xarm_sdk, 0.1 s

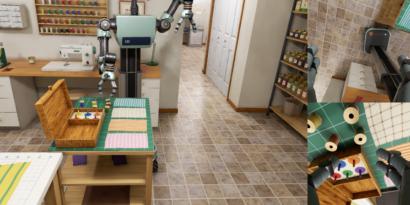R 503 -293 993, 26 -17 -95, 53 85 0, 61, tips 0 -42 146, 12 37 147, -12 37 147. L 314 327 1371, 0 0 -100, 0 -100 0, 126, tips 0 75 145, 12 -74 147, -12 -74 147. Base. Camera 2010 -467 1582, -87 29 -40, 30 95 3
right.set_servo_cartesian([503.1, -292.9, 992.8, -179.9, 18.3, 147.8])
right.set_gripper_position(411)
right.move_thumb(0.0, -41.5, 145.9)
right.move_index(11.5, 36.6, 146.8)
right.move_middle(-11.5, 36.6, 146.8)
left.set_servo_cartesian([314.4, 326.9, 1370.8, 180.0, 0.1, 0.0])
left.set_gripper_position(850)
left.move_thumb(0.0, 75.1, 145.4)
left.move_index(11.5, -74.1, 146.5)
left.move_middle(-11.5, -74.1, 146.5)
base.move(0.0, 0.0, 0.0)

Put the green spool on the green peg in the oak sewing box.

right.set_servo_cartesian([505.5, -293.3, 979.9, -179.7, 16.3, 147.9])
right.set_gripper_position(364)
right.move_thumb(0.0, -37.5, 145.9)
right.move_index(11.5, 35.6, 146.8)
right.move_middle(-11.5, 35.6, 146.8)
